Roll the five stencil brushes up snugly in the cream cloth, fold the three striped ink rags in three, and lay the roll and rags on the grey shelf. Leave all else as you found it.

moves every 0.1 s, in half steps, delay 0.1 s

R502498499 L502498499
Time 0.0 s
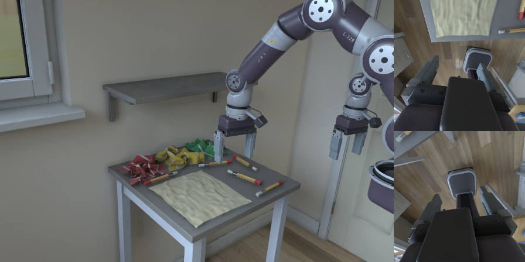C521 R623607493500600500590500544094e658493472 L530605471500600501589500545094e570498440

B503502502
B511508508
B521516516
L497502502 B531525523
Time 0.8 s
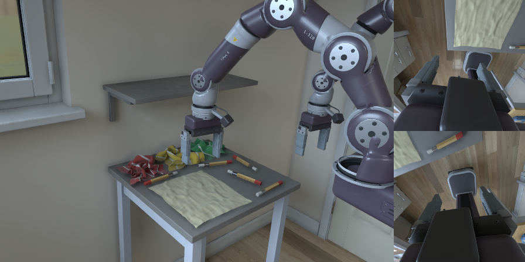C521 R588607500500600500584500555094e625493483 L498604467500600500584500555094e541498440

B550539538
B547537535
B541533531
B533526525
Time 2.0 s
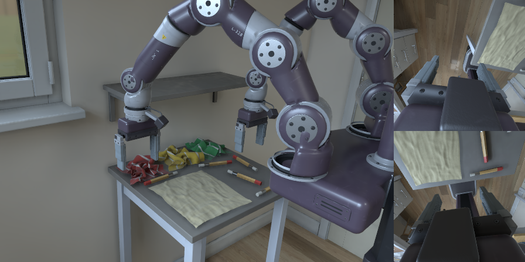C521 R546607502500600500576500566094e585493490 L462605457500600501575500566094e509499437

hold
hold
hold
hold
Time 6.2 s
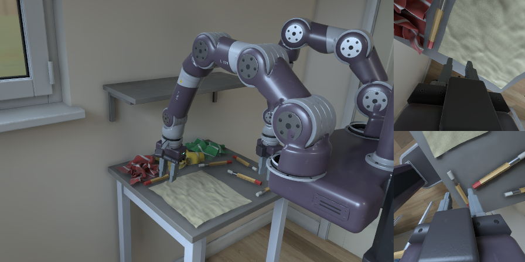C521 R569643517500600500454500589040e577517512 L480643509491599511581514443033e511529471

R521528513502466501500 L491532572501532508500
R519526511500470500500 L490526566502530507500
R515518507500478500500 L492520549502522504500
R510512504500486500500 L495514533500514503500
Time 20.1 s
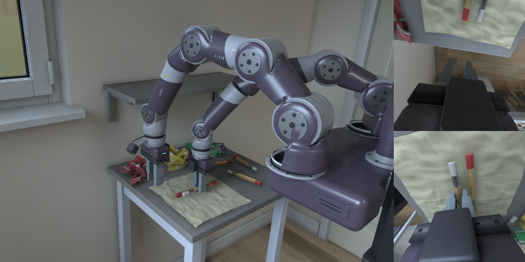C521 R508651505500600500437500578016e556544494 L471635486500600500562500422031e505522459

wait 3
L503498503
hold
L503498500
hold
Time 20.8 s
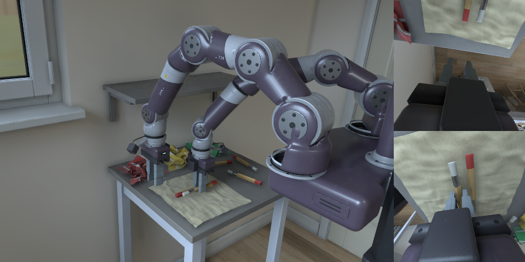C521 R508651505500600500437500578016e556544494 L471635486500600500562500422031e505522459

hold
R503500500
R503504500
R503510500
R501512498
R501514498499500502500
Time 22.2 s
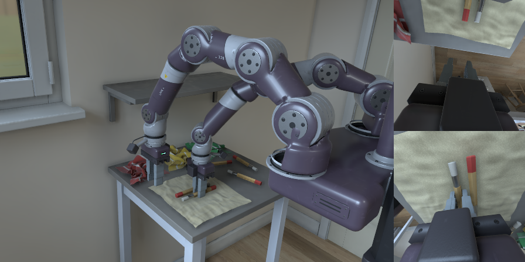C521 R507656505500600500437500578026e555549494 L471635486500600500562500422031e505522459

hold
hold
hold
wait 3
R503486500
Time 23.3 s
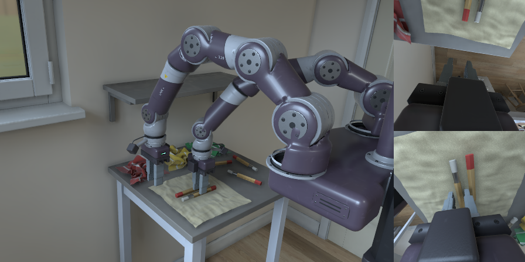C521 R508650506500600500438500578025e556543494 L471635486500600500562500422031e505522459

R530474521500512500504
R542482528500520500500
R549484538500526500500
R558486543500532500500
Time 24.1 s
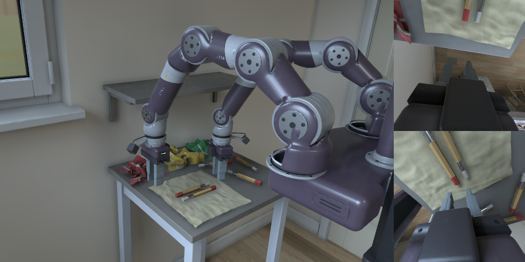C521 R527644520500600500470500595033e564531503 L471635486500600500562500422031e504522459

R548496536500536500500
R542498531501534498500
R537498527501530498500
R533500523500528500500
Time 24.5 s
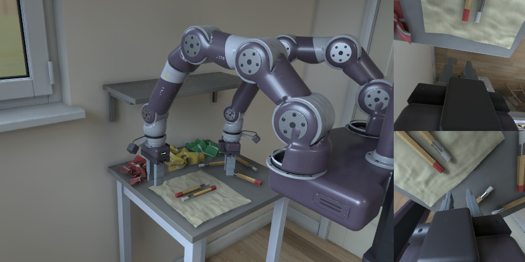C521 R537644528500600500497500600033e570527510 L471635486500600500562500422031e504522459

R533500523500530500503
R531502522501530498500
R528504522501530498500
R528506519500530500500
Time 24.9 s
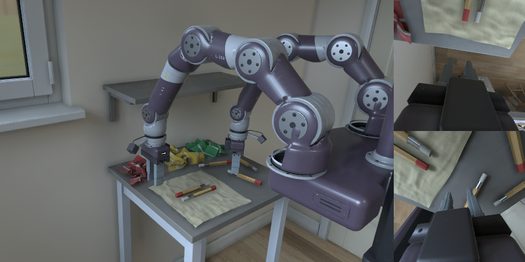C521 R543644533500600500519500598036e572527514 L471635486500600500562500422031e505522459

R528506519500530500500
R527506518500528500500
R525508517500528500500
R522512514500530500500
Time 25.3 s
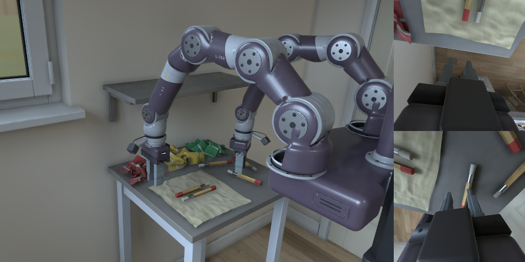C521 R548646537500600499539501592036e575528517 L471635486500600500562500422031e505522459

R519512514501530498500
R516512512501528498500
R513512509500526500500
R510510506502520501500
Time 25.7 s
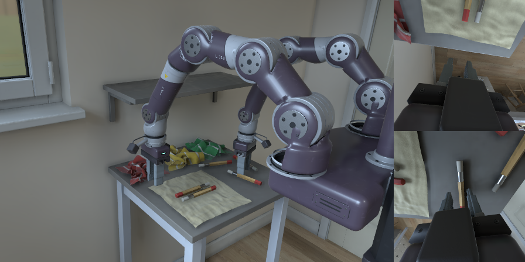C521 R551649539500600499557500582036e576530520 L471635486500600500562500422031e505522459

R507506504502512501500
R506502500500506500500
hold
hold
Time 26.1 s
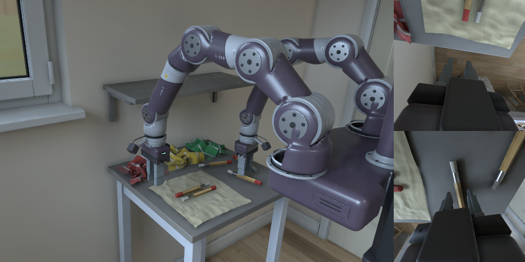C521 R552650540500600500562500578036e576531520 L471635486500600500562500422031e505522459

R501502498
R501508498500500500496
R501512498500502500500
R503516500500502500494
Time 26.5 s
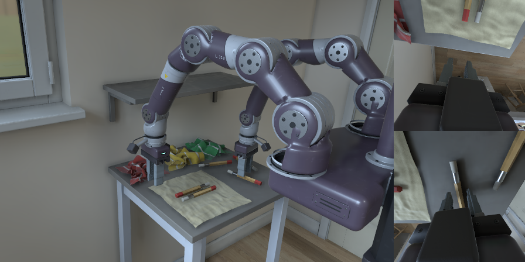C521 R552651540500600500562500578032e576531520 L471635486500600500562500422031e505522459

R504518498502502501497
R503518497502504501500
R503514497
R501508498
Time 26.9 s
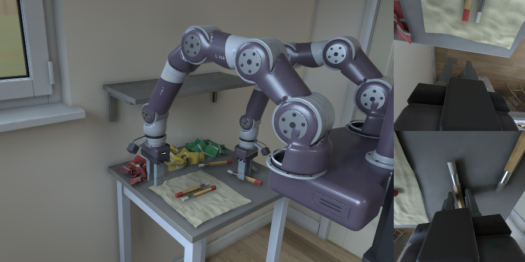C521 R552656539500600500564500577029e575535521 L471635486500600500562500422031e505522459

R503504500
hold
hold
hold
R500498500500500500494
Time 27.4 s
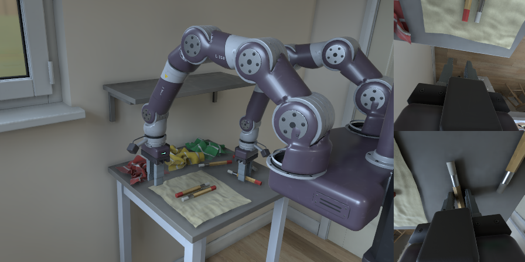C521 R552656539500600500564500577029e575536521 L471635486500600500562500422031e505522459

hold
R501498498500500500494
R501498498500500500494
R501498498500500500494
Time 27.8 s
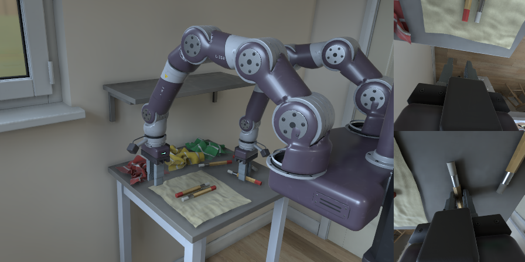C521 R552656539500600500564500577017e575536521 L471635486500600500562500422031e505522459

R503498500500500500494
hold
R501498498500500500494
R501498498
hold
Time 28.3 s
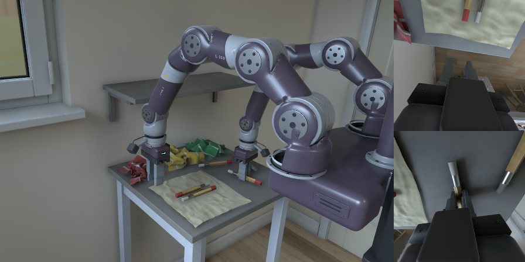C521 R552656539500600500564500577016e575536521 L471635486500600500562500422031e505522459

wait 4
R501488498
R500476497
R497466495
R495464493
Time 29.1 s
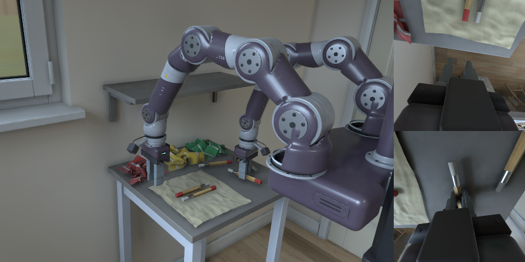C521 R552653539500600500564500577016e576532520 L471635486500600500562500422031e505522459

R489470491500496500500
R486478488500490500500
R481484486500484500500
R478486486500478500500
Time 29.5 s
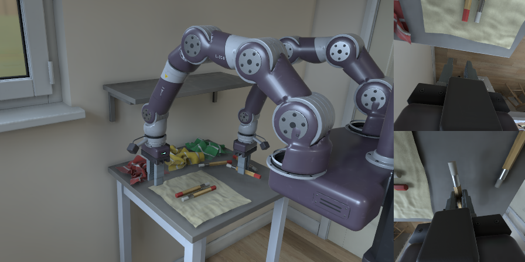C521 R549648537500600500560500580016e575528517 L471635486500600500562500422031e504522459

R475488483500472500500
R473490482500468500500
R470492479499466502500
R467492480499464502500
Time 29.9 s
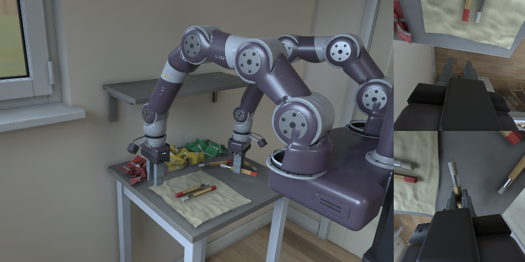C521 R544646534500600500543499590016e572528514 L471635486500600500562500422031e505522459

R466492478500462500500
R466492478500462500500
R467494477499464502500
R467496477499464502500
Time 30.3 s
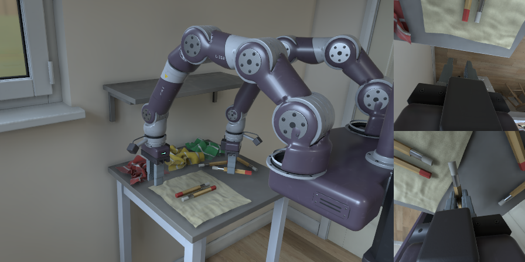C521 R536645529500600500517500599016e569529510 L471635486500600500562500422031e505522459

R467498480500466500500
R467498480502468501500
R469500478499468502500
R467500477499466502500
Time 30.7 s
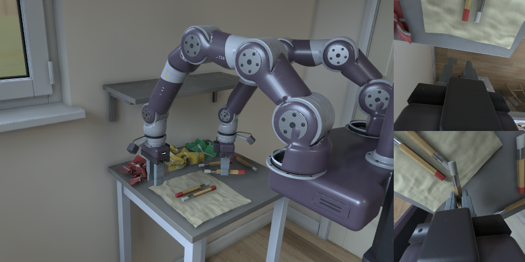C521 R529645525500600500493500600016e565531507 L471635486500600500562500422031e505522459

R468502475500464500500
R466502475502462501500
R466502475500464503500
R466504475499464502500
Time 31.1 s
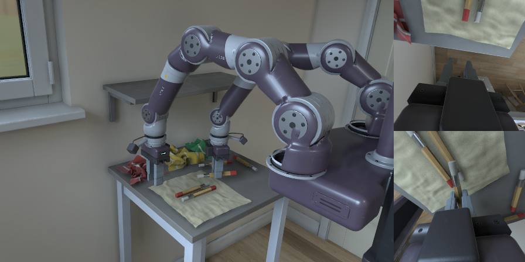C521 R522645520500600500470500595016e563533504 L471635486500600500562500422031e505522459

R464506474500466500500
R463508473500468500500
R464508471499474502500
R465508473499480502500
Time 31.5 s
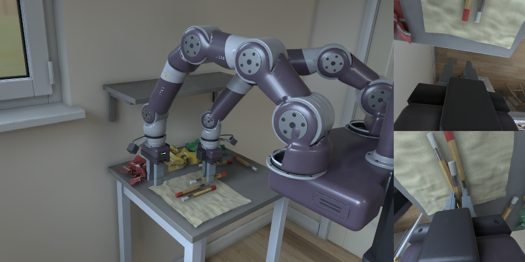C521 R513647514501600500445500583016e558540499 L471635486500600500562500422031e505522459

R467510474500486503500
R471512475502492501500
R477512480
R486512485500498500500
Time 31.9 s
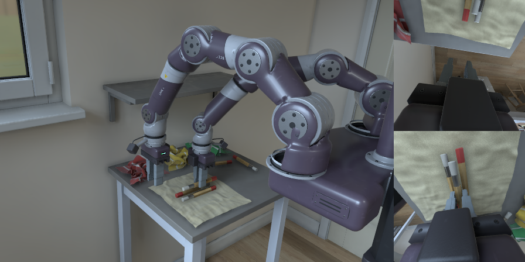C521 R506649509500600500438500578016e555545496 L471635486500600500562500422031e505522459

hold
R501502498
hold
R503498500
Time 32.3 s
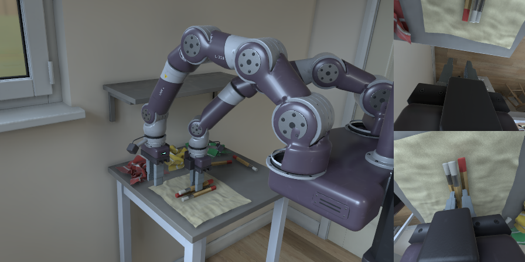C521 R505651508500600500437500578016e555547495 L471635486500600500562500422031e505522459

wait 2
R502500501
R503502503
R503504503
R504504501499502502500
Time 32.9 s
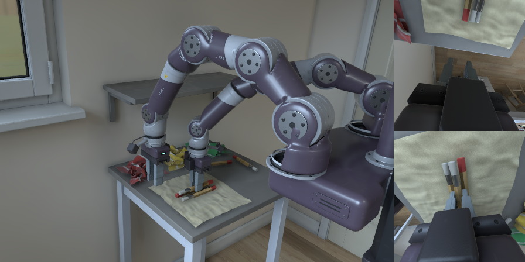C521 R505652508500600500437500578016e555548495 L471635486500600500562500422031e505522459

R503502500
hold
hold
hold
R503498500500500500510
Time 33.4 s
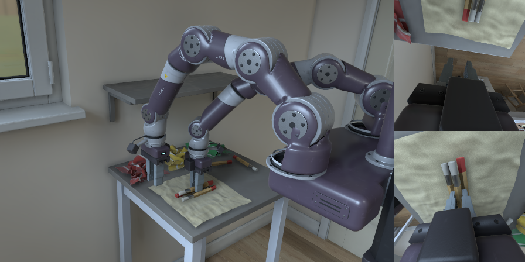C521 R505652508500600500438500578016e555548496 L471635486500600500562500422031e505522459

R503498500500500500505
hold
hold
hold
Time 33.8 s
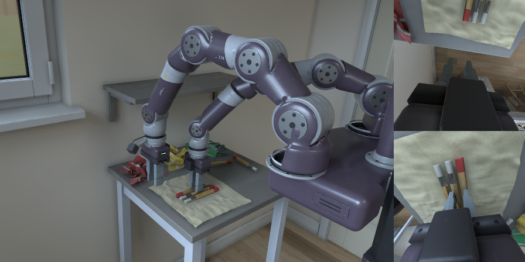C521 R505652508500600500438500578021e555548496 L471635486500600500562500422031e505522459

hold
hold
hold
hold
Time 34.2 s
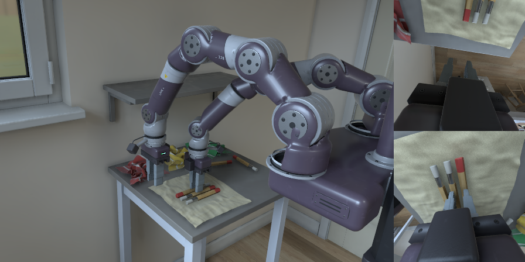C521 R505652508500600500438500578021e555548496 L471635486500600500562500422031e505522459

hold
R504484501
R507472504502500501503
R512470513
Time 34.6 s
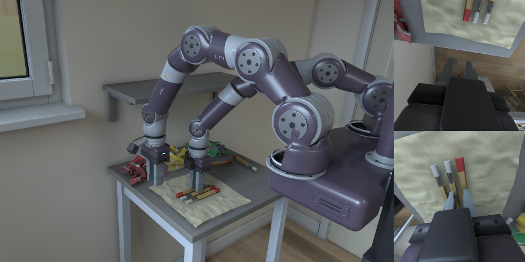C521 R505650509499600500438500578021e556545496 L471635486500600500562500422031e505522459

R522478524500502500504
R529484543502506501500
R536490563503510503505
R540494579506514505500
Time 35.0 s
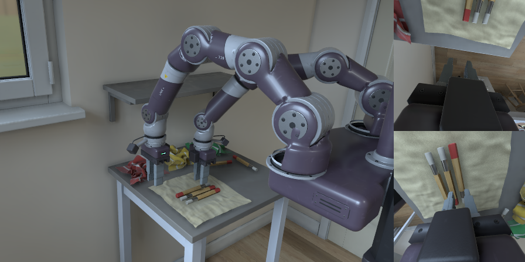C521 R510647517498600501441498581026e558540501 L471635486500600500562500422031e505522459

R542494589506516505500
R543496591506516505500
R539496589506514505503
R536500584506514505500
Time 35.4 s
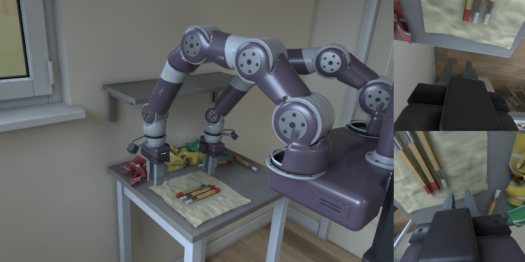C521 R518646536495600505450493587029e564538511 L471635486500600500562500422031e504522459

R531502580506514505500
R530508579506514505500
R528512577505512504500
R525516575503512505500
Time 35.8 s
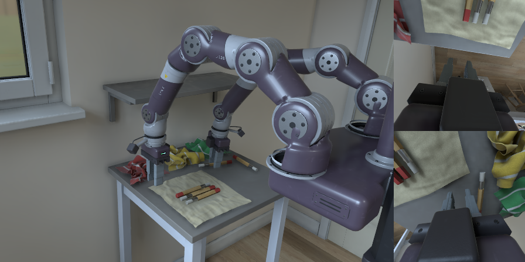C521 R524647550492599509458489590029e567539517 L471635486500600500562500422031e505522459

R520516568503512505503
R515512553505508504500
R511508533503506503500
R505502515
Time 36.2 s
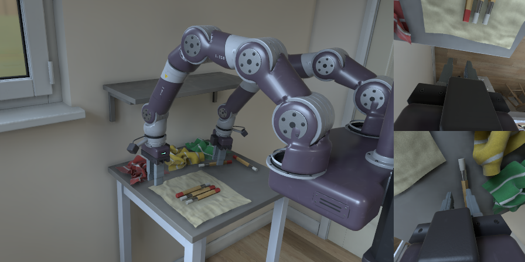C521 R527651564490599511465486593032e571545525 L471635486500600500562500422031e505522459

hold
hold
R501498498
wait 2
R500498500 L510500504500500500505
